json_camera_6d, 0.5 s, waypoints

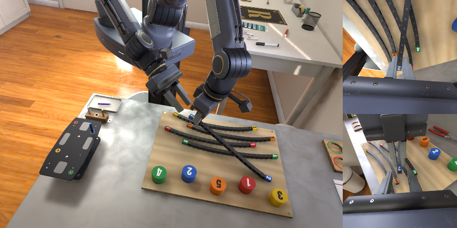R 37 -29 695, 61 79 6, -62 52 -59, 33. L 83 14 688, -25 58 78, -62 52 -58, 11. Camera 568, 8 -70 -71
{"right": {"position": [0.037, -0.029, 0.695], "rotation": [0.494, -0.321, -0.808, -0.619, 0.522, -0.586], "gripper": 0.033}, "left": {"position": [0.083, 0.014, 0.688], "rotation": [0.744, 0.627, -0.230, -0.621, 0.523, -0.584], "gripper": 0.011}}

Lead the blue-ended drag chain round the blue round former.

{"right": {"position": [0.058, -0.002, 0.698], "rotation": [0.494, -0.319, -0.809, -0.619, 0.523, -0.585], "gripper": 0.029}, "left": {"position": [0.083, 0.014, 0.687], "rotation": [0.745, 0.627, -0.230, -0.620, 0.523, -0.585], "gripper": 0.000}}
